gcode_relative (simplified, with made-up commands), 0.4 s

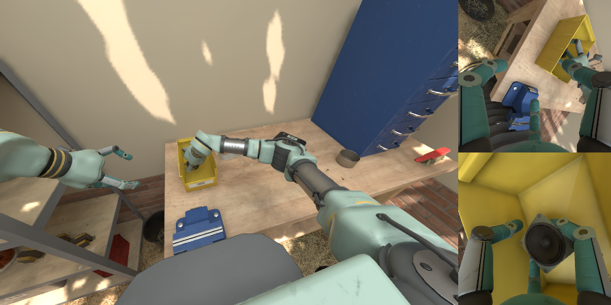R 635 12 60, 49 27 -83, -68 -48 -56, 42, tips 0 -29 147, 25 14 147, -25 14 146. L 470 203 230, 39 -37 -84, 83 -27 50, 92, tips 0 54 146, 46 -27 147, -47 -27 147. Camera 106 -21 601, 69 -21 -69, -28 -96 0

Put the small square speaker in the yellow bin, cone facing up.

T1 G91 G1 X-0.3 Y-0.1 Z-15.0 A0.0 B0.0 C0.0 S27.4
T2 G91 G1 X-0.1 Y-0.3 Z0.1 A0.0 B0.0 C0.0 S92.2
